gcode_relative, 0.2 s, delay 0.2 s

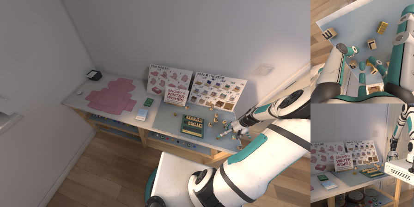R 491 -250 70, 0 -1 -100, 96 27 0, 35, tips 0 -26 147, 111 -36 131, 15 21 147, -15 21 146, -111 -36 131. Base. Camera 14 208 828, 59 19 -78, 30 -95 0

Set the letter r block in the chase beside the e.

G91 G1 X-0.4 Y-11.1 Z-4.8 A0.1 B0.2 C-5.3 S35.6
